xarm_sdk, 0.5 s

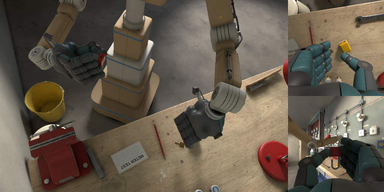R 515 43 1140, -3 91 40, 100 4 -1, 33, tips 0 -33 180, 43 26 183, 14 26 183, -14 26 183, -43 26 183. L 562 464 983, 4 -2 -100, -63 78 -4, 32, tips 0 30 180, 43 -28 183, 14 -28 183, -14 -28 183, -43 -28 183. Camera 916 290 1707, -51 -7 -86, -34 93 13
right.set_servo_cartesian([514.8, 43.1, 1139.6, -1.3, -66.2, -86.6])
right.set_gripper_position(179)
right.move_thumb(0.0, -32.6, 179.5)
right.move_index(42.7, 26.1, 183.5)
right.move_middle(14.2, 26.2, 183.5)
right.move_ring(-14.2, 26.2, 183.5)
right.move_little(-42.7, 26.1, 183.5)
left.set_servo_cartesian([562.3, 464.2, 983.4, -177.6, 0.8, -140.8])
left.set_gripper_position(174)
left.move_thumb(0.0, 30.2, 179.5)
left.move_index(42.7, -27.6, 183.2)
left.move_middle(14.2, -27.6, 183.2)
left.move_ring(-14.2, -27.6, 183.2)
left.move_little(-42.7, -27.6, 183.2)

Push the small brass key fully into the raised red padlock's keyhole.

right.set_servo_cartesian([514.5, 43.1, 1139.7, -1.2, -66.2, -86.6])
right.set_gripper_position(99)
right.move_thumb(0.0, -9.2, 172.3)
right.move_index(42.7, 14.2, 179.9)
right.move_middle(14.2, 12.0, 178.5)
right.move_ring(-14.2, 12.1, 178.5)
right.move_little(-42.7, 14.2, 179.9)
left.set_servo_cartesian([602.7, 443.4, 980.9, -180.4, 0.3, -175.2])
left.set_gripper_position(105)
left.move_thumb(0.0, 18.7, 176.5)
left.move_index(42.7, -20.5, 182.2)
left.move_middle(14.2, -20.5, 182.2)
left.move_ring(-14.2, -20.5, 182.2)
left.move_little(-42.7, -20.5, 182.2)
